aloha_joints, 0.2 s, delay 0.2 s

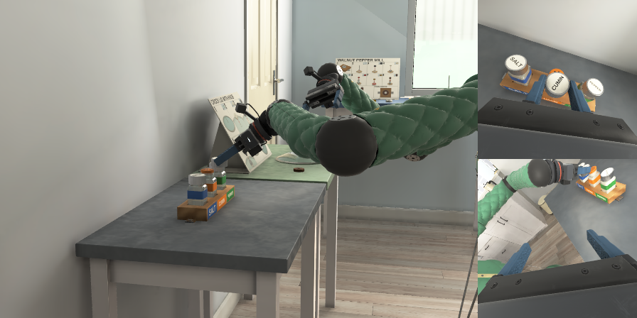R joints 49 39 -36 120 -76 73 -5, 650 -46 1006, -9 87 -49, 91 -13 -39, 110. L joints 74 58 -79 119 -152 79 80, 828 307 897, 78 21 -59, 26 -97 0, 43. Torso joints 549. Camera 112 1831 1188, 39 -90 -17, -92 -40 -1
[1.289, 1.006, -1.378, 2.082, -2.655, 1.387, 1.402, 0.39, 0.855, 0.684, -0.623, 2.086, -1.323, 1.267, -0.079, 1.00, 0.549]

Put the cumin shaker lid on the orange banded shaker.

[1.288, 0.989, -1.370, 2.019, -2.649, 1.350, 1.372, 0.31, 0.855, 0.684, -0.623, 2.086, -1.323, 1.267, -0.079, 1.00, 0.549]
